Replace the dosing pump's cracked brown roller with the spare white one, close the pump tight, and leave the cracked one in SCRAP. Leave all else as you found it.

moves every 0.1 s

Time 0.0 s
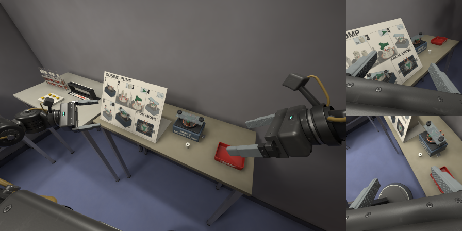C543 R545571302448574542566505575110e641516257 L422600355591515539532534412110e353545277 E517543

hold
B501500505
B502500518
L499500500 B504500536
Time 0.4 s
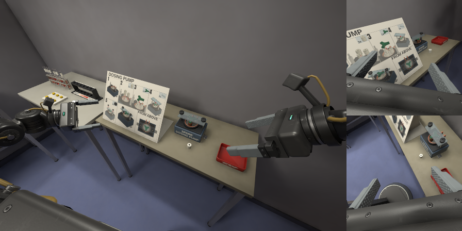C543 R545571302447574542566505575110e641517255 L422600355591515539532534412110e353545279 E517543

B506500552
R497500501 L497501500 B507500563
L498501500 B508501569
L499500499 B508501570
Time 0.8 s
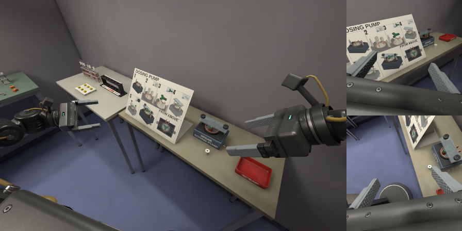C543 R545571302448574541566505575110e642516253 L422600355591515539532534412110e354545281 E517543

B507500564
B506500552
B505500538
L502499500 B503500521
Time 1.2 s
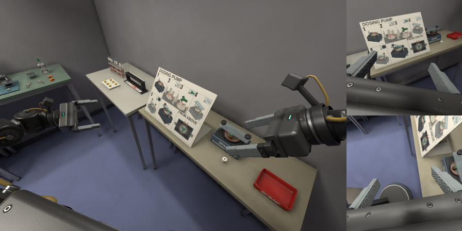C543 R545571302448574541566505575110e642516256 L422600355591515539532534412110e354545278 E517543

R502500500
R502500499 L503499500
hold
hold
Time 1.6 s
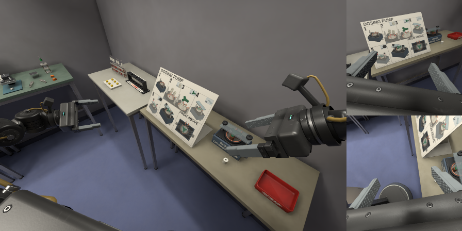C543 R545571302448574542566505575110e641517257 L422600355591515539532534412110e352545277 E517543

hold
hold
E490500
E464501
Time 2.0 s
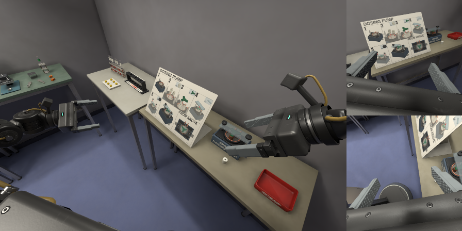C543 R544571303447574541565505576110e641517259 L420600354590515541534534412110e352545274 E516543

E432503
E406504
E397505
E409504
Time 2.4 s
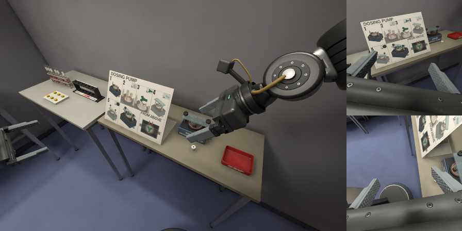C544 R514571312436574519533505594110e620516306 L380599315569515570563534430110e345545217 E495544

E440503
hold
hold
hold
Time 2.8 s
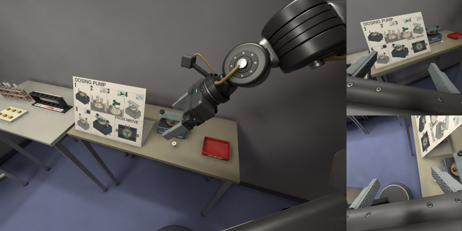C544 R500571312434574509519505598110e606516323 L368599296558515580573534440110e348544193 E486544

hold
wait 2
R503506508498503497460
R506512518497507495460
R509519529495511492460
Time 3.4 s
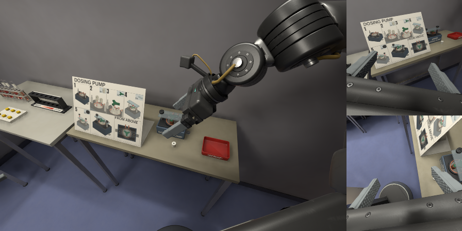C544 R501573316436577510522506597109e605517324 L367599295558515580573534441110e348544193 E486544

R511524535493514490500
R512526537492515488460
R513526537493515488460
R513525537493515488471
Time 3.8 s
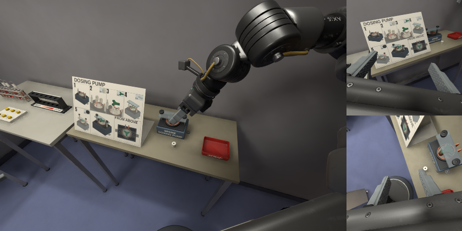C544 R505582329450586512541511590053e601519327 L367599295558515580573534441110e348544193 E486544

R513526538493516488500e482501508
R513526538493516488500
R513525538493516488500
R513525537493515488500
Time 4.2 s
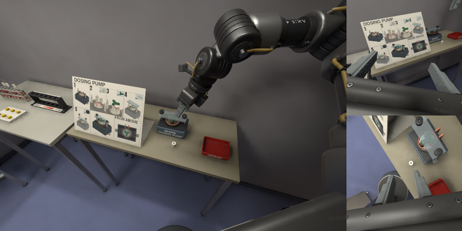C544 R510592344467594512561511578038e594520331 L367599295558515580573534441110e348544193 E486544

R512525536493515488500
R512525536493515488500
R513525536493516488500
R513525536493516488500e465500507
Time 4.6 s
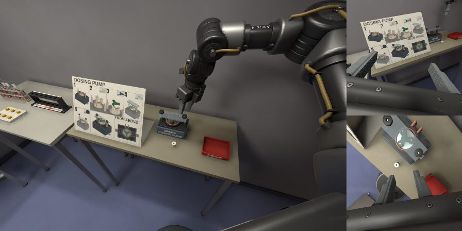C544 R515602358485599507577508563038e583523335 L367599295558515580573534441110e348544193 E486544

R512524535494515489500e462499506
R510519530495512490500
R507515522496509493500
R504508512498505496500
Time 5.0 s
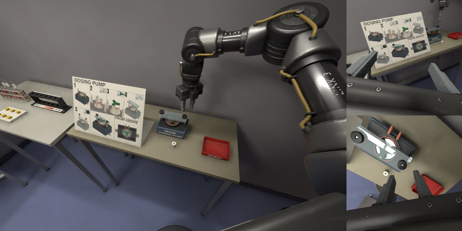C544 R519610369498600501586502550038e570524337 L367599295558515580573534441110e348544193 E486544

R502503505
hold
hold
hold
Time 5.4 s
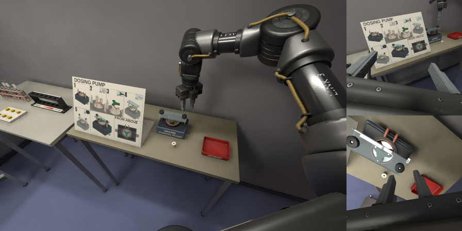C544 R519611371500600500588500548038e568525337 L367599295558515580573534441110e348545193 E486544

hold
hold
R500500501
hold
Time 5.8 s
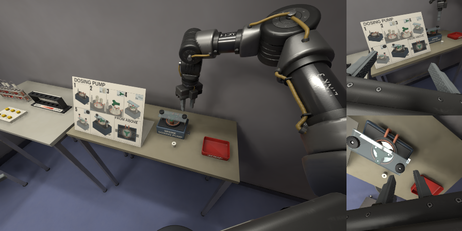C544 R519611371500600500588500548038e568525337 L367599295558515580573534441110e348544193 E486544

hold
hold
R500500500500515500500e498497499
R500500500500530500500
R500500500500539500500e499500500
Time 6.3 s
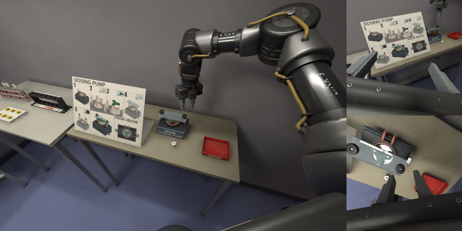C544 R519611371500600500595500531038e568525337 L367599295558515580573534441110e348544193 E486544

R500501499500538500500e499500500
R497506499500529500500e496499500
R494511498500519500500e494504502
R493517498500515500500e494511504
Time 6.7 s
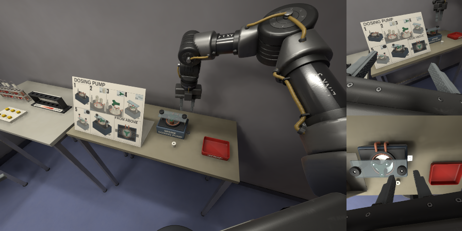C544 R518613371500600500600500491038e566525337 L367599295558515580573534441110e348544193 E486544

R494521498500515500500
R496523498500516500500
R499521499500515500500
R500518499500511500500
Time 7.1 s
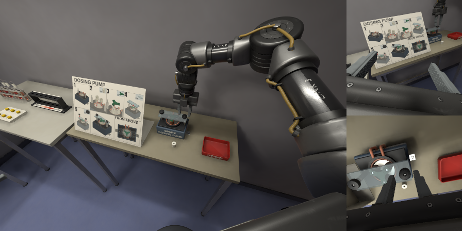C544 R516621370500600500596500471038e565531339 L367599295558515580573534441110e348544193 E486544

R500514500500507500500
R500508500
hold
hold
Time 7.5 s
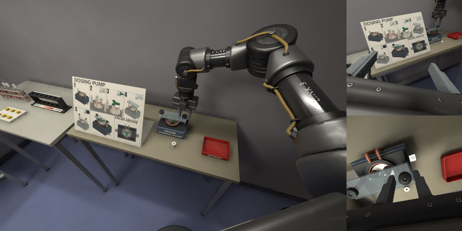C544 R516625370500600500594500465038e565534340 L367599295558515580573534441110e348544193 E486544

R500499500500500500475
hold
hold
hold
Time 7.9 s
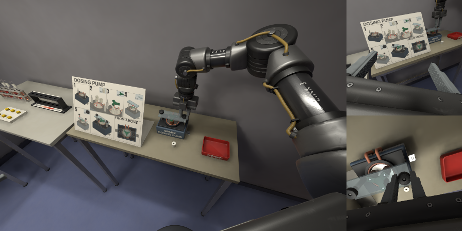C544 R516625370500600500594500465025e565534340 L367599295558515580573534441110e348544193 E486544

hold
hold
R499500500500478500500
R499500500500457500500
R499500500500444500500
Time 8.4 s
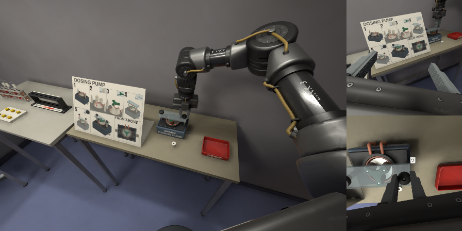C544 R516625370500600500599500490024e564533340 L367599295558515580573534441110e348544193 E486544

R499500500500444501500e495486496
R499500501500443500500
R499500501500443500500e497494498
R499500501500443500500
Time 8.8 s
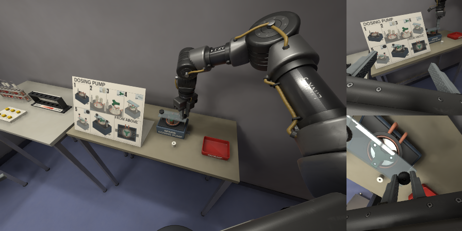C544 R516625370500600500574500568024e563529339 L367599295558515580573534441110e348544193 E486544

R499500500500443500500e501502501
R499500500500443500500
R499500500500443500500e500502501
R499500500500443500500e500503501
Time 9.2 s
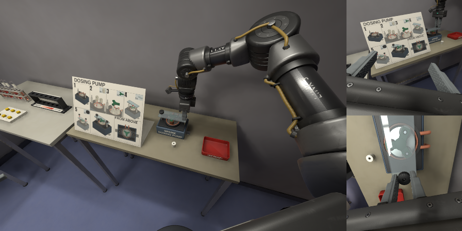C544 R516625370500600500507500600024e563528338 L367599295558515580573534441110e348544193 E486544

R499500500500443500500
R499500500500443500500e499500500
R499500500499443500500e499500500
R499500500499443500500
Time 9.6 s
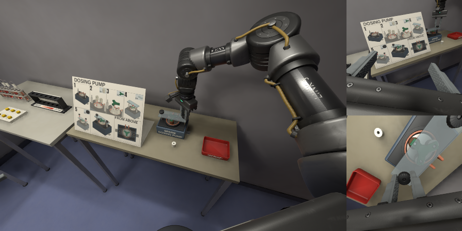C544 R516625370500600500436500577024e563529338 L367599295558515580573534441110e348544193 E486544

R499500500499447500500
R499500500500464500500
hold
hold
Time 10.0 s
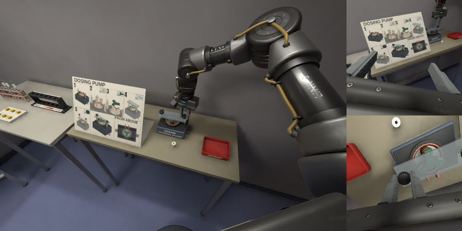C544 R516625370500600500411500545024e562527338 L367599295558515580573534441110e348544193 E486544

R499500500500500500500
hold
hold
R499500500500500500510
R499500500500500500507
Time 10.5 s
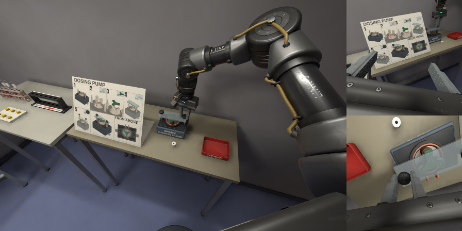C544 R516625370500600500410499544033e562526338 L367599295558515580573534441110e348544193 E486544

hold
hold
R501500500500513500500
R501500500500535500500
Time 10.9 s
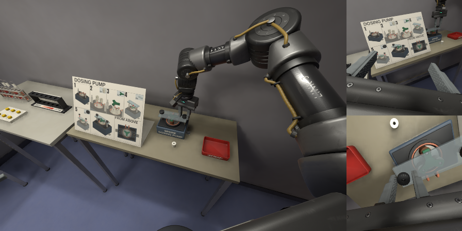C544 R516625370500600500415500553031e562527338 L367599295558515580573534441110e348544193 E486544

R501500500500553500500
R500500500500560500500
R500500500500561500500
R500500500500561500500
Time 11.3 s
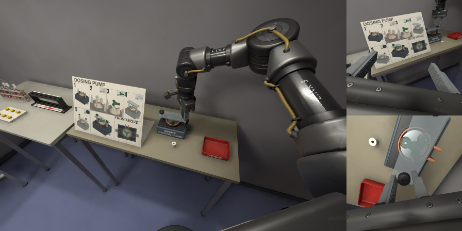C544 R516625370500600500477500597031e564531339 L367599295558515580573534441110e348544193 E486544

R500500500500562500500
R500500500500562500500
R500500500500561500500e501504501
R500500500500561500500
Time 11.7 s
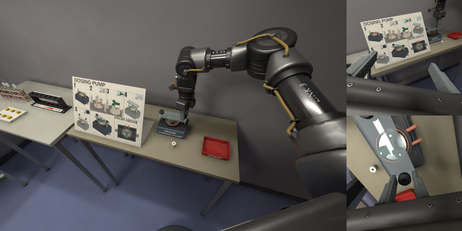C544 R516625370500600500556500583031e566536340 L367599295558515580573534441110e348545193 E486544

R500500500500561500500e499496499
R501500500500561500500
R500499500500561500500e499496499
R500500500500561500500
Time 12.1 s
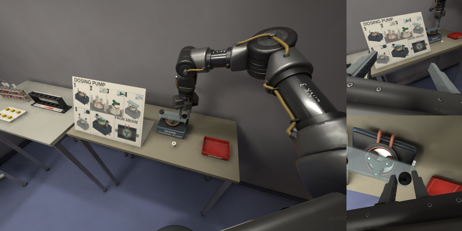C544 R516625370500600500596500526031e566536340 L367599295558515580573534441110e348544193 E486544

R500500500500562500500e498499500
R501500500500562500500e501501500
R500500500500561500500e500496499
R501500500500561500500
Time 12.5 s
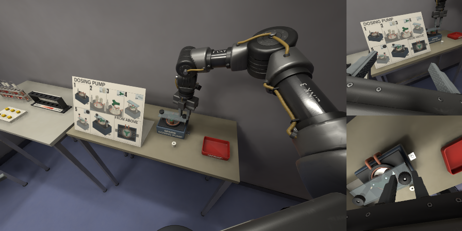C544 R516625370500600500579500439031e566536340 L367599295558515580573534441110e348544193 E486544

R500499500500561500500e499499500
R500500500500562500500e500501500
R500500500500561500500e499496499
R500500499500561500500
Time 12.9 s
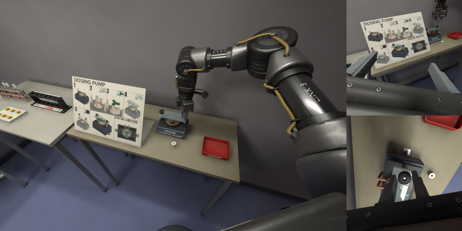C544 R516625370500600500510500400031e566536340 L367599295558515580573534441110e348544193 E486544

R500499500500561500500e499499500
R500500500500562500500e500501500
R501500500500561500500e500496499
R501500500500561500500
